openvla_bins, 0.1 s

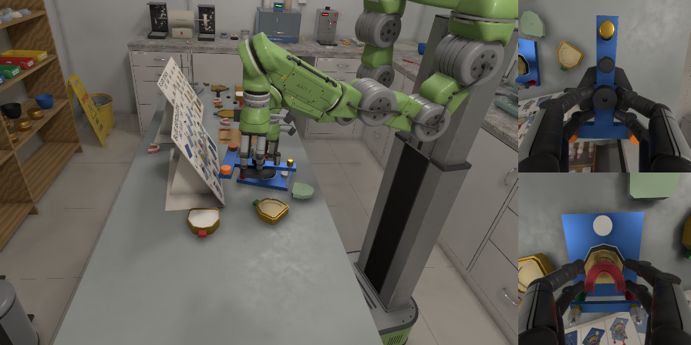R 32 -52 1247, -5 84 54, -23 52 -83, 56, tips 19 -36 147, 18 36 147, -18 38 147, -18 -38 147. L -15 -29 837, -6 84 54, -8 53 -84, 25, tips 18 21 146, 18 -21 145, -18 -21 145, -18 20 145. Base. Camera 710, 5 -84 -54

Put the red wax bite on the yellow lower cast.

128 129 128 128 128 128 113 128 128 128 128 128 128 128 128 128 128 128 128 128 128 128 128 128 128 22 128 128 128 128 128 128 128 128 128 128 128 128 128 128 128
